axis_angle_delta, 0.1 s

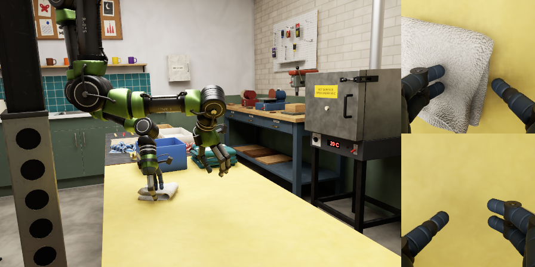R 390 -322 946, 24 -5 -97, 20 -98 10, 46, tips 0 -32 146, 12 31 147, -12 31 147. L 268 -96 831, 19 7 -98, -53 -83 -16, 56, tips 0 37 145, 12 -36 147, -12 -36 147. Base. Camera -110 -1109 1227, 49 86 -17, 86 -50 -4

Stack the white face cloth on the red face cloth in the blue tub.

right position: 0.0 0.0 0.0; gripper: 4.7; thumb: 0.0 -0.1 0.0; index: 0.0 0.0 0.0; middle: 0.0 0.1 0.0
left position: 0.0 0.0 -0.4; gripper: 5.7; thumb: 0.0 0.0 0.0; index: 0.0 0.0 0.0; middle: 0.0 0.0 0.0
base: 0.0 0.0 0.0
